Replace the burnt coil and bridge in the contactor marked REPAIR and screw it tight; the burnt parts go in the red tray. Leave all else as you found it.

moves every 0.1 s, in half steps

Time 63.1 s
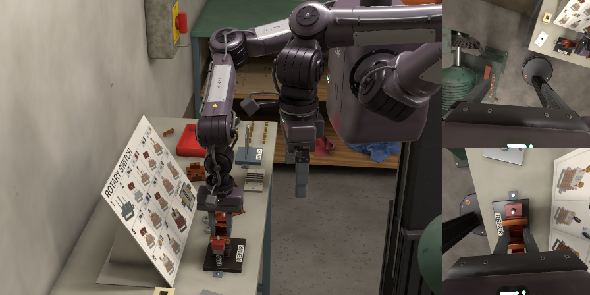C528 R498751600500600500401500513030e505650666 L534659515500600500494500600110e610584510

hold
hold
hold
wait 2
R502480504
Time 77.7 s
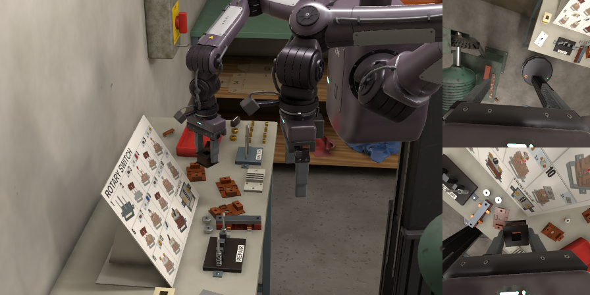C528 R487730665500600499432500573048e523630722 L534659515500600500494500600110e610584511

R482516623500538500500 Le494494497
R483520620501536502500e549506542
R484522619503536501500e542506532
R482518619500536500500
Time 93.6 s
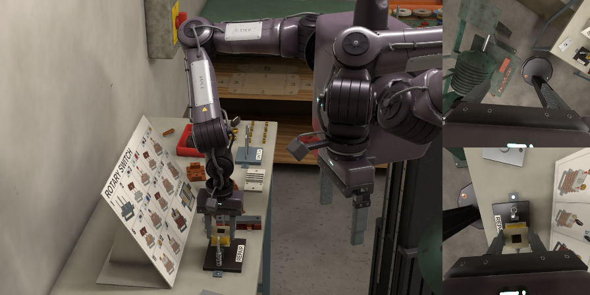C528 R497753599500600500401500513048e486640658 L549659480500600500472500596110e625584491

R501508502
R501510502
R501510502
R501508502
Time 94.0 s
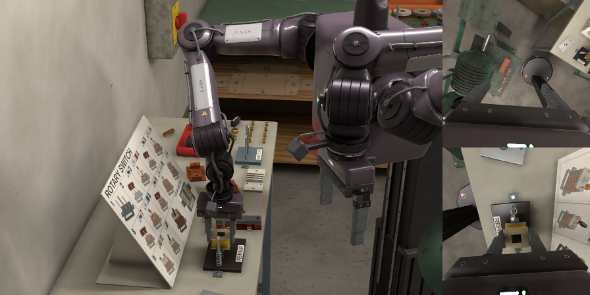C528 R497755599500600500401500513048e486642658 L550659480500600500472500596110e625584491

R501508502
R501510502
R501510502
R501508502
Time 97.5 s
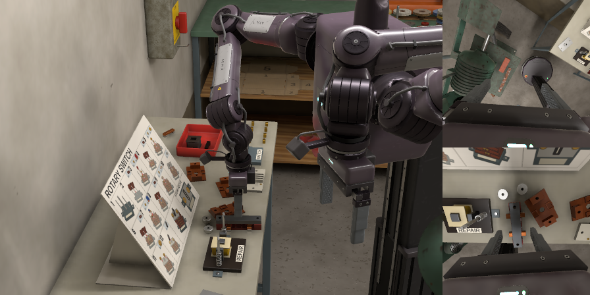C528 R509754632500600500503500600060e507644696 L550659480500600500472500596110e625583491

hold
hold
R503498501500500500500
hold
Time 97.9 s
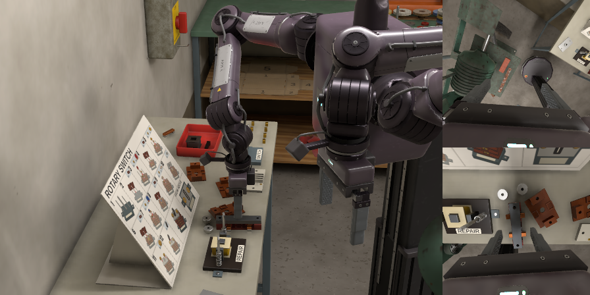C528 R509754632500600500503500600060e507644696 L549659480500600500472500596110e625584491

R502500499500500500478
R503516501
R504534503500502500500
R504538503
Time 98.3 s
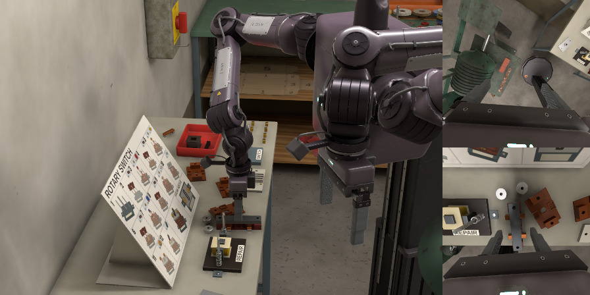C528 R509758632500600500504500600053e507646695 L549659480500600500472500596110e625583491

R504534503
R503520501
R503506501
hold
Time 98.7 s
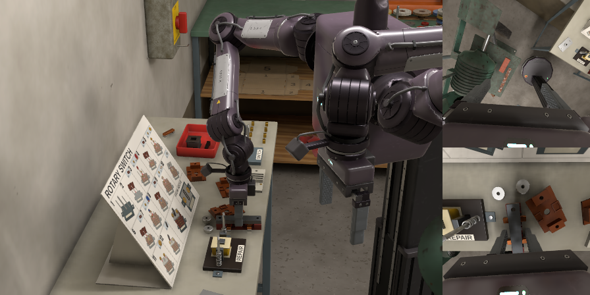C528 R510763632500600500504500600038e506648693 L549659480500600500472500596110e625584491

hold
hold
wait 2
R501500497
hold
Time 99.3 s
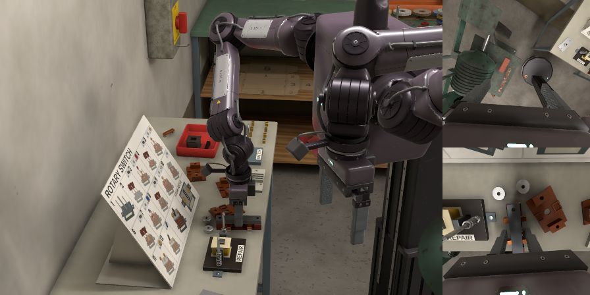C528 R510763632500600500504500600038e506648693 L549659480500600500472500596110e625583491

hold
hold
R501500502500500500480
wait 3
R503498501
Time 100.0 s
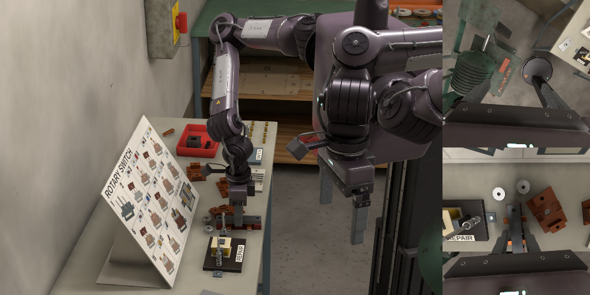C528 R509763632500600500504500600027e505648693 L549659480500600500472500596110e625583491

hold
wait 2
R503496501500500500492
R503488501
R499470498501496502500
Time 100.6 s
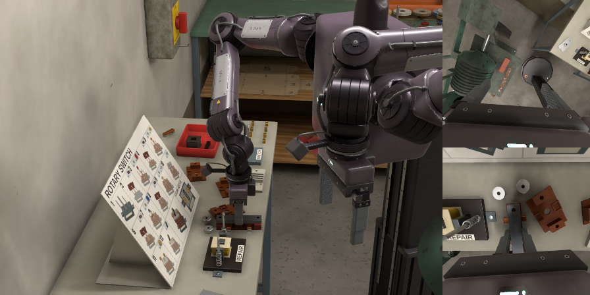C528 R510762632500600500504500600024e506648693 L549659480500600500472500596110e625584492

R498438492501488502500
R494412476500470500500
R483406452500438500500e468462474
R475416432500412500500e447462442
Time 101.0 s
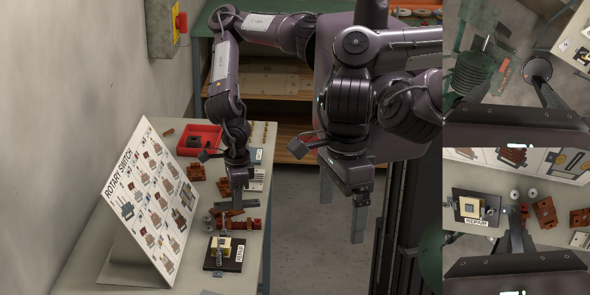C528 R507746627500600500478500598024e504642692 L550659480500600500472500596110e625583491

R471438420500398500500e440468426
R470462418500394500500e441476416 Le498500501
R470480418500392500500e448482412 Le498496501
R474494426500400500500e458488418
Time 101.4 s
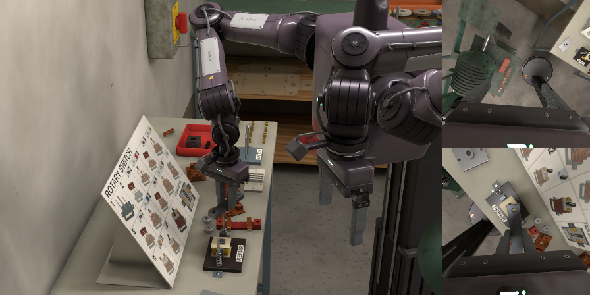C528 R500736609500600500415500552024e491636675 L549659480500600500472500596110e625583492

R481510442498422501500e471498434 Le496498497
R489520463498448501500
R496520484498476501500
R499514498
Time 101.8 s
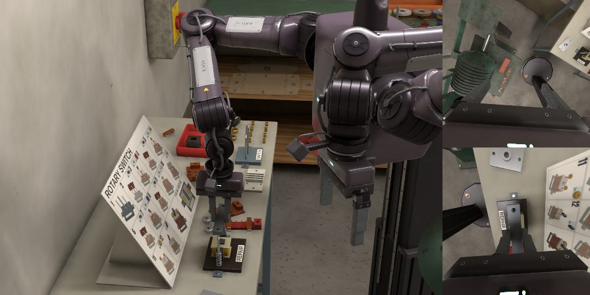C528 R497740599500600500401500513024e487636664 L550659479500600500472500596110e625583492

R500506504500500500500
hold
hold
hold
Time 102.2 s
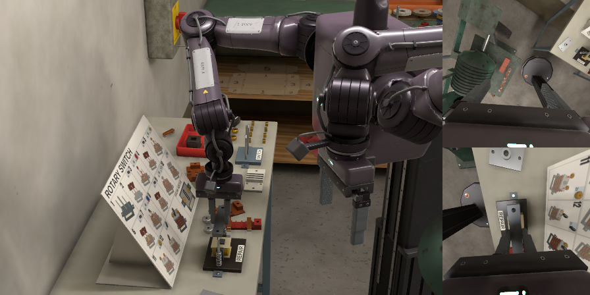C528 R497741600500600500401500512024e487637664 L549659480500600500472500596110e625583492

hold
R503500501
R501502502
R502506504
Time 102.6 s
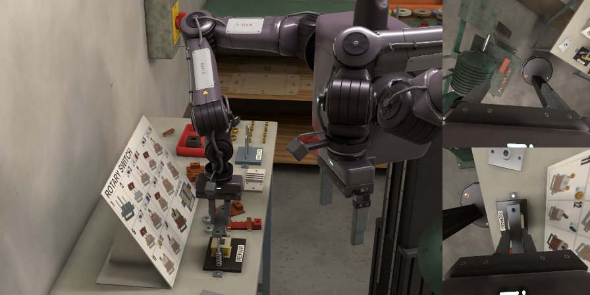C528 R497742599500600500401500513024e487637664 L549659480500600500472500596110e625583492

R502508504
R503510501
R503512501
R501498502
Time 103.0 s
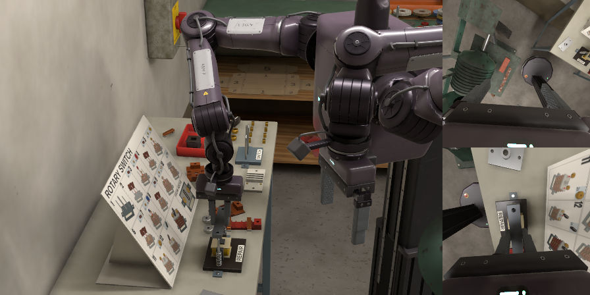C528 R497742600500600500401500513024e487638663 L550659480500600500472500596110e625583492

hold
hold
hold
hold
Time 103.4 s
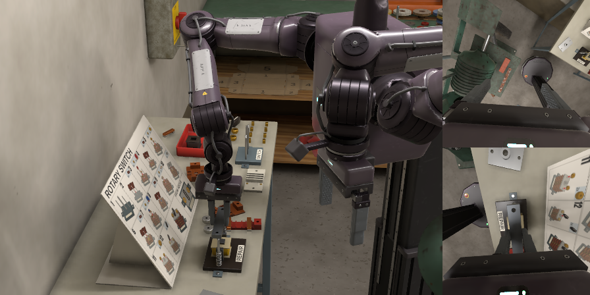C528 R497742599500600500401500513024e487638664 L549659480500600500472500596110e625583492

hold
R503494501
R503492501
hold
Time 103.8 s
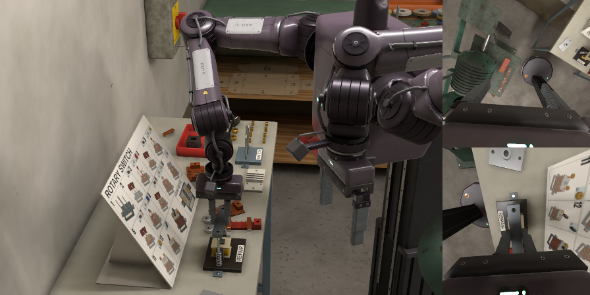C528 R497741599500600500401500512024e487637664 L549659480500600500472500596110e625583492

hold
hold
hold
hold
R502498504
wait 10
R504500503
R504504503
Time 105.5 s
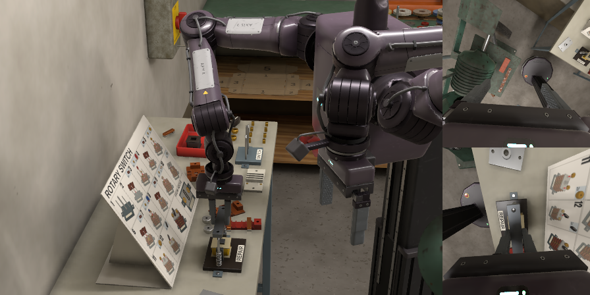C528 R498742600500600500401500513024e487638664 L549659480500600500472500596110e625583492

R502508504
R501508502
R501506502
R501504502
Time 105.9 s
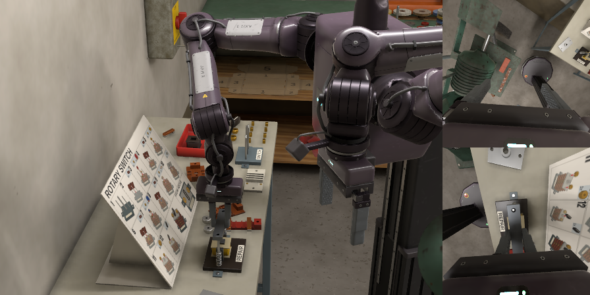C528 R498744600500600500401500513024e487639663 L549659480500600500472500596110e625583492

R501502502
R502502504
R502504504
R501506502
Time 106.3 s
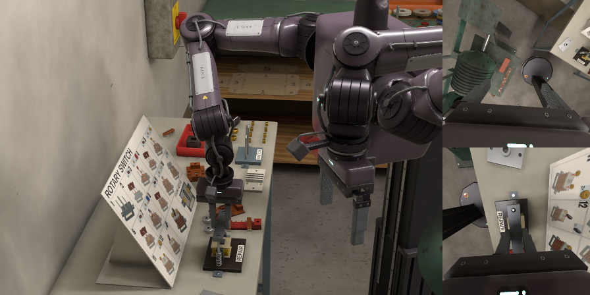C528 R498745600500600501401500513024e487639663 L550659480500600500472500596110e625583492

R501510502498498501500
R501514502
R501514502
R501514502
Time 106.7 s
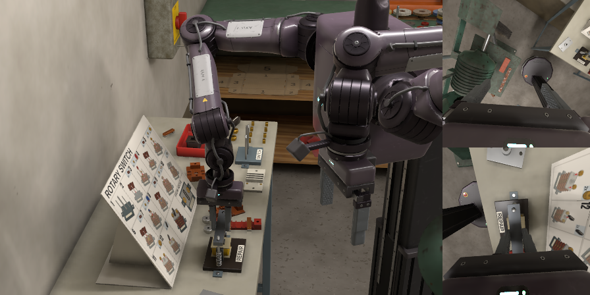C528 R498746600500600501401500512024e487640663 L550659480500600500472500596110e625583492

R501498502500500500500
hold
hold
hold
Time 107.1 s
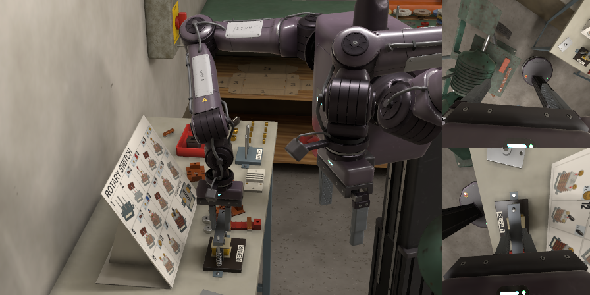C528 R498746600500600500401500512024e487640663 L549659480500600500472500596110e625583492

hold
hold
R501498502498500501500
R501500502
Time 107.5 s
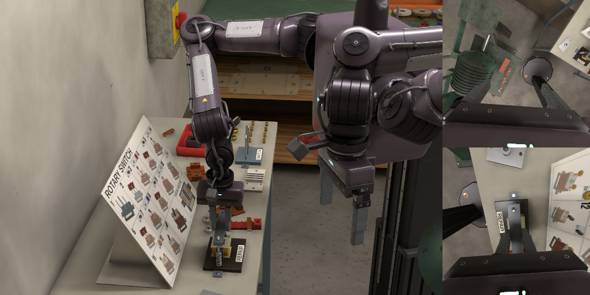C528 R498746600500600500401500512024e487640663 L550659480500600500472500596110e625583492

R501504502
R501506502
R501512502
R501516502
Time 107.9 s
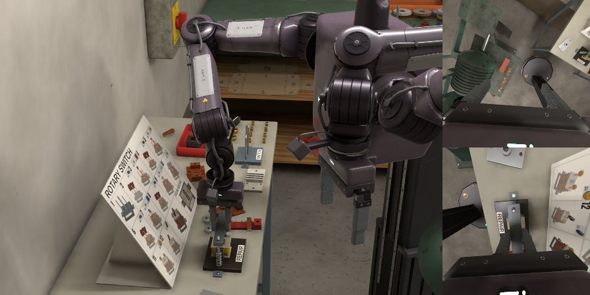C528 R498747600500600499401500512024e487641663 L550659480500600500472500596110e625583492

R501498502
hold
hold
R501494502
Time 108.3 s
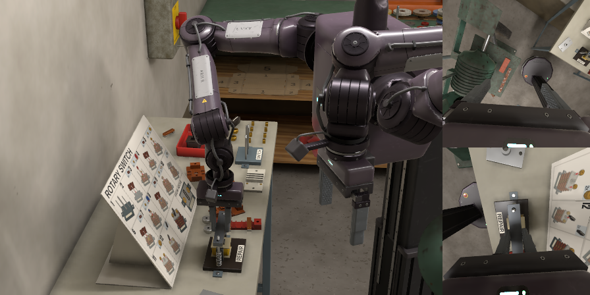C528 R498747600500600500401500512024e487641663 L549659480500600500472500596110e625583492

hold
hold
R501488502489500501500
R500480500481500503500
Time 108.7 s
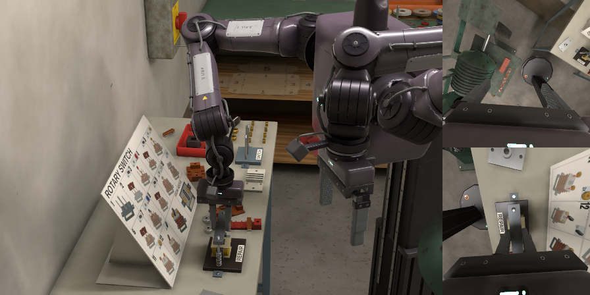C528 R498745599499600495401500512024e488640666 L549659479500600500472500596110e625583492

R501484502486500503500
hold
hold
hold
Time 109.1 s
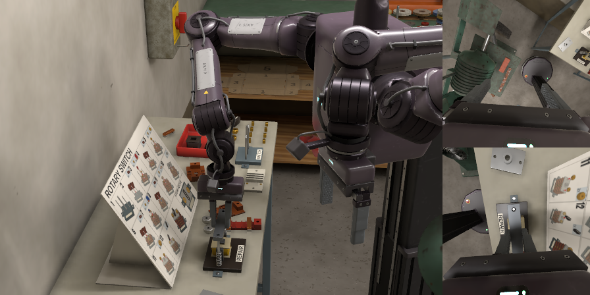C528 R498744600498600491401500512024e489640671 L550659480500600500472500596110e625583492

hold
hold
hold
hold
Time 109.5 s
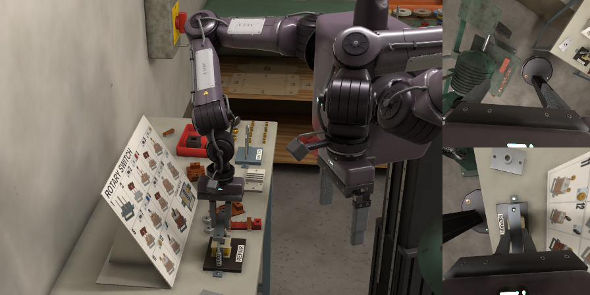C528 R498744600498600491401499512024e489640671 L549659480500600500472500596110e625583492

hold
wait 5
R501500502
R501504502
R501506502
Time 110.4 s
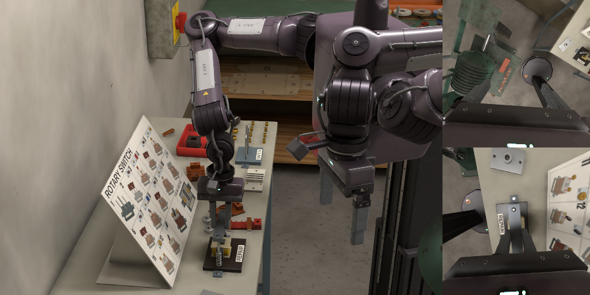C528 R498745600499600491401500512024e489640670 L550659480500600500472500596110e625583492

R501508502
R504514503
R502516504497500499500
R502514504
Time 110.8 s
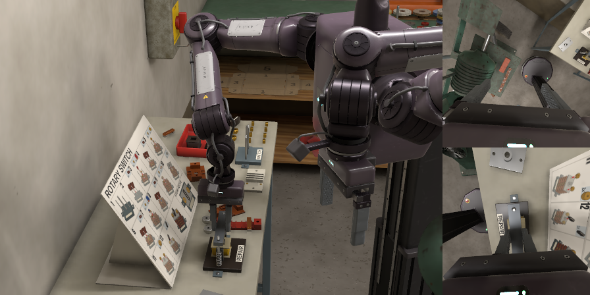C528 R498747600499600491401500512024e489641670 L550659480500600500472500596110e625583492

R501508502
R501508502
R501508502
R503510501
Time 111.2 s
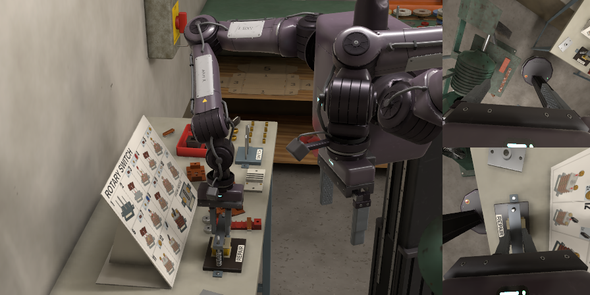C528 R498750600499600491401500512024e489643670 L550659480500600500472500596110e625583492

R501510502
R501508502
R501508502
R501508502
